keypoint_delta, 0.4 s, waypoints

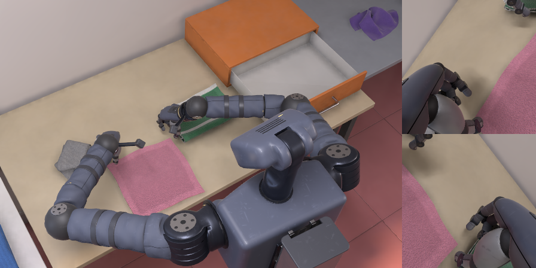R -43 1557 1153, 2 100 -1, -81 2 58, 23, tips 15 20 124, 15 73 125, 6 44 74, -10 40 66, -21 39 60. L -220 1557 1050, 0 100 -2, 11 -2 -99, 23, tips 15 -21 124, 15 -73 125, 6 -44 74, -10 -40 66, -22 -39 60. Base. Camera 1615, 4 80 59, 100 -4 0

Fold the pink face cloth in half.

R490533488502499496495499502t500500500i499499500m500500500r500500500l500500500 L489533488499500495499500504t500500500i500500500m500500500r500500500l500500500 B500500500
